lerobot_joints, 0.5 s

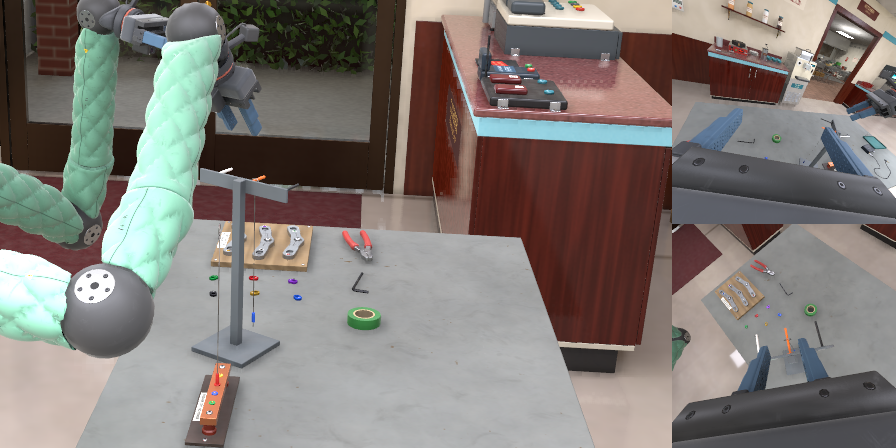R joints 87 13 -56 106 -100 90 24, 677 201 1207, 25 54 -80, 90 -43 0, 40. L joints 21 51 46 136 -100 88 16, 504 539 1265, 94 -28 -18, -27 -96 9, 110. Torso joints 560. Camera 1017 -1560 1684, -9 94 -34, 99 12 5
{"right_j1.pos": 86.9, "right_j2.pos": 12.9, "right_j3.pos": -55.6, "right_j4.pos": 105.6, "right_j5.pos": -100.4, "right_j6.pos": 90.1, "right_j7.pos": 24.0, "right_grip.pos": 36, "left_j1.pos": 21.0, "left_j2.pos": 51.5, "left_j3.pos": 46.4, "left_j4.pos": 135.8, "left_j5.pos": -100.3, "left_j6.pos": 87.7, "left_j7.pos": 16.2, "left_grip.pos": 100, "t1.pos": 560.1}

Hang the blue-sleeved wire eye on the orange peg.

{"right_j1.pos": 87.7, "right_j2.pos": 12.9, "right_j3.pos": -55.0, "right_j4.pos": 105.3, "right_j5.pos": -99.5, "right_j6.pos": 90.8, "right_j7.pos": 24.1, "right_grip.pos": 36, "left_j1.pos": 21.0, "left_j2.pos": 51.5, "left_j3.pos": 46.3, "left_j4.pos": 135.8, "left_j5.pos": -100.3, "left_j6.pos": 87.7, "left_j7.pos": 16.2, "left_grip.pos": 100, "t1.pos": 560.1}
